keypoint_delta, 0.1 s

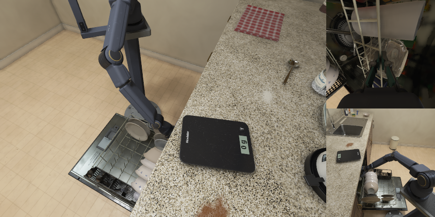R 149 729 276, 73 58 -35, 52 -82 -25, 3. Camera 1414, 1 82 58, 100 -1 0

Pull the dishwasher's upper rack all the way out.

R475498512499500500495508502
